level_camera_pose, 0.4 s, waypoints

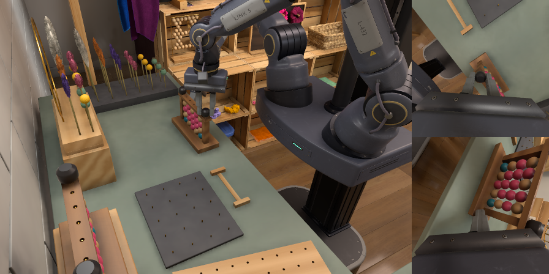R -54 577 926, -29 70 -65, -28 -71 -64, 0. L 3 476 765, 0 100 0, -98 0 18, 24. Base. Camera 612, 0 60 80, 100 -1 0
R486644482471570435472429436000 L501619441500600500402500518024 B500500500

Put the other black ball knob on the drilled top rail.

R486645482471571435472429435000 L501619441500600500420500561015
